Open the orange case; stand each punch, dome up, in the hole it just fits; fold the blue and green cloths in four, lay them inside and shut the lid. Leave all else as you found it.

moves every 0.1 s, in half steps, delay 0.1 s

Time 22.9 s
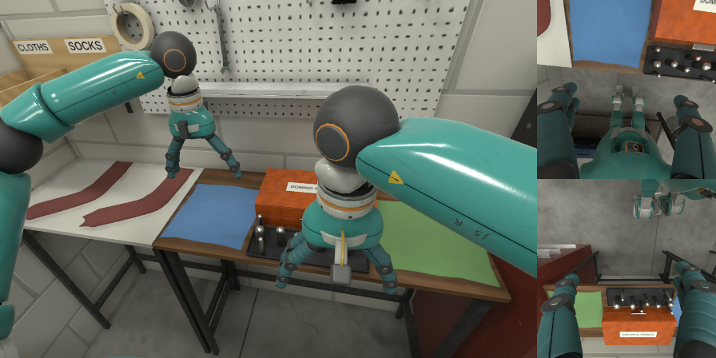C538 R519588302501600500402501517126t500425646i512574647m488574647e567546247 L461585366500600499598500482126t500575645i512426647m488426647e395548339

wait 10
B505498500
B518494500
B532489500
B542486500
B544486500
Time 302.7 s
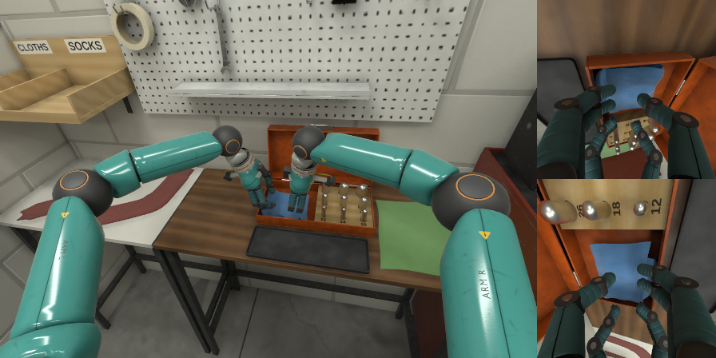C538 R513629392491595530479528406028t500477646i512522646m488522647e570573321 L494629396537591518521473594029t500523646i512478646m488478646e412575341

L500492500
L500502500
hold
hold
hold
R504492500498486496500t500493500i500507500m500507500 L494490492496486500500t500507500i500493500m500493500
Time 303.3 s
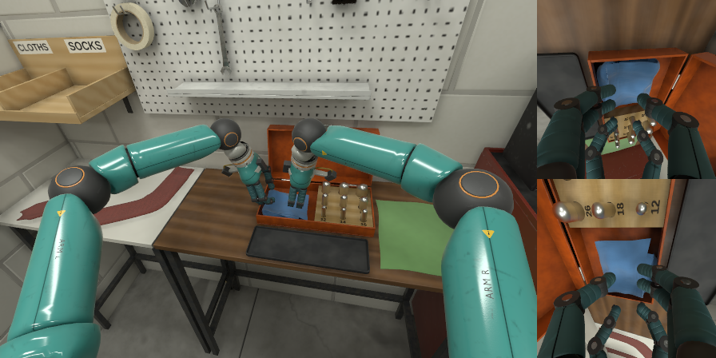C538 R513626392491595530479528406028t500477646i512522646m488522647e570572321 L494627395537591518521473594029t500523646i512478646m488478646e412575341

R508484502498474492500 L489480484492472500500
R510482502498470492500 L487476477492468502500
R510484502498470492500 L489480473490468504500
R512486501498470492500 L493482470490468502500
R512488499498470490500 L494484468490470502500e497474488
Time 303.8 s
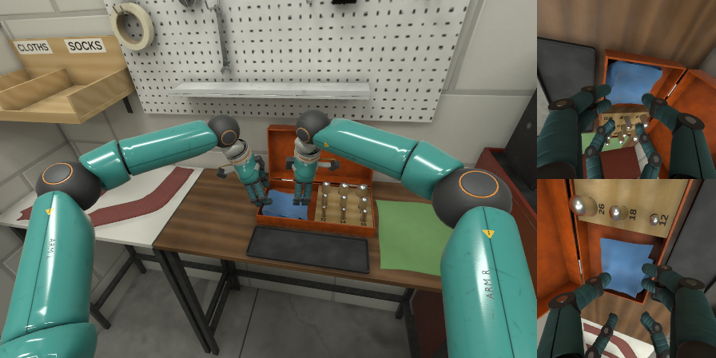C538 R516623392490596526504526404042t500470646i512529646m488529647e569572321 L491622390530593520497480598042t500530646i512471647m488471646e410569338

R512488499500470490500 L494486464490470502500e499470486
R512490499500470492500 L496486460490468502500
R514490501498472492500 L500488458490468502500
R514492499498472490500 L504492458490468502500
R512494499498470490500 L506496456490468504500
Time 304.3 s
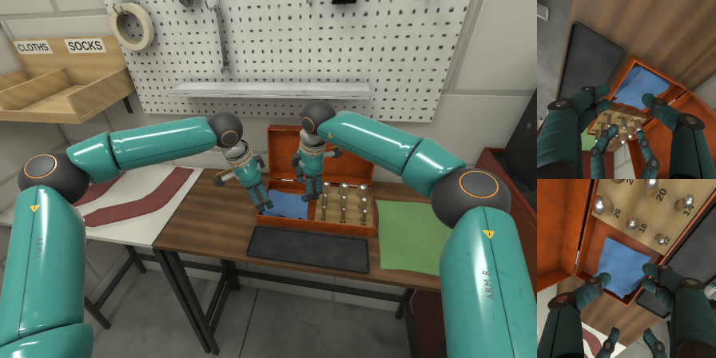C538 R519620392492597521533523408042t500470646i512529646m488529647e569572321 L490618380523595519468488594042t500530646i512471647m488471646e410562335

R514496499498470492500e498494498 L510494453490470502500
R514498499498470492500 L512496453490470502500
R516496499498470490500 L514496453490468502500
R514498497498470490500 L518498453490468502500e524476493
R514500499500470492500 L520500453490468502500
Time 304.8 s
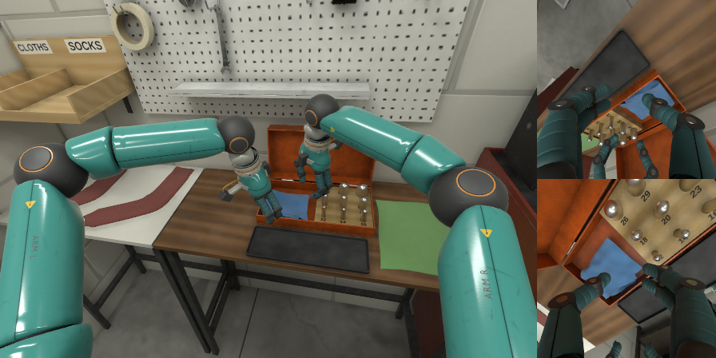C538 R523619392495598517559517421042t500470646i512529646m488529647e568571321 L493617367515598516442495581042t500530646i512471647m488471646e414557333

R514500499498470492500 L524502455490468502500
R512502499498472492500 L528502455490470502500
R512502497498472490500 L532502458490470502500
R514502497498470490500 L536504460490468502500e540504508
R512502499498470492500 L540506462490468502500
